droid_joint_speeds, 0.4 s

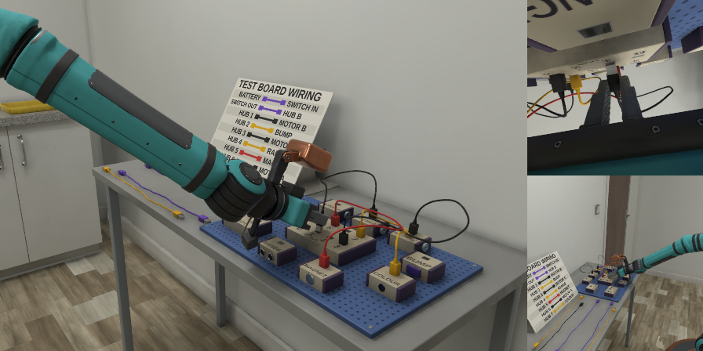R joints 54 3 124 111 23 -124, 556 -540 829, 77 -44 -46, 50 87 0, 14. Camera -285 -760 1199, 88 35 -31, 37 -93 0

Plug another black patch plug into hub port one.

[0.02, -0.02, 0.04, 0.03, 0.02, -0.04, 0.91]
